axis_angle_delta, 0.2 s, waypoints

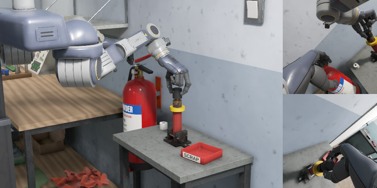R 614 12 207, 0 0 -100, 41 -91 0, 31, tips 15 21 124, 24 67 125, 6 68 125, -10 40 66, -21 39 60. L 527 248 282, 34 2 -94, -91 24 -33, 56, tips 15 -12 124, 21 -82 125, 4 -82 125, -12 -83 122, -27 -85 109. Base. Camera -450 -1202 620, 57 78 -25, 80 -60 -2

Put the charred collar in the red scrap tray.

right position: -0.1 0.1 0.0; rotation: -0.02 0.02 1.00 3.2; gripper: 2.0; thumb: 0.1 1.3 -0.2; index: -0.1 -0.4 -0.2; middle: 0.0 -0.4 -0.2; ring: 0.0 0.0 -0.2; little: 0.0 0.0 -0.2
left position: 0.0 0.0 0.0; gripper: 5.6; thumb: -0.1 0.1 0.0; index: 0.0 0.0 0.0; middle: 0.0 0.0 0.0; ring: 0.0 0.0 0.0
base: 0.0 0.0 0.0
